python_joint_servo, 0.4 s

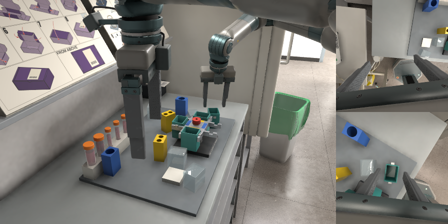R joints 107 62 -117 122 -98 85 -38, 504 -397 1015, 3 -20 -98, -99 -14 0, 66. L joints 122 33 -112 90 -64 87 -129, 635 203 1231, 0 0 -100, 0 -100 0, 128. Torso joints 787. Base. Camera 523 620 1484, 15 -88 -45, -99 -16 -2
right.servo_j([1.862, 1.083, -2.039, 2.132, -1.705, 1.479, -0.667])
right.gripper.move(0.066)
left.servo_j([2.132, 0.576, -1.952, 1.565, -1.109, 1.526, -2.253])
left.gripper.move(0.128)
torso.move(0.787)
base.move(0.000, 0.000, 0.000)

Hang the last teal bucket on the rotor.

right.servo_j([1.821, 1.077, -2.048, 2.123, -1.741, 1.450, -0.655])
